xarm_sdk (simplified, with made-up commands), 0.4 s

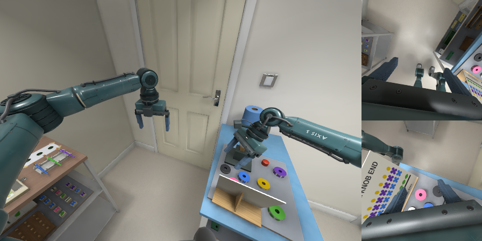R 478 -140 173, -15 45 -88, 95 31 0, 75. L 523 201 256, 0 0 -100, 0 -100 0, 110. Base. Camera 117 14 570, 83 14 -55, 16 -99 0
right.set_servo_cartesian([477.9, -139.6, 173.3, -179.9, -28.2, 108.2])
right.set_gripper_position(580)
left.set_servo_cartesian([523.5, 200.6, 256.4, 180.0, 0.0, 0.0])
left.set_gripper_position(850)
base.move(0.0, 0.0, 0.0)

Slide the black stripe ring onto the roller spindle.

right.set_servo_cartesian([478.6, -145.2, 159.7, -179.6, -28.3, 92.5])
base.move(0.0, 0.1, 0.0)
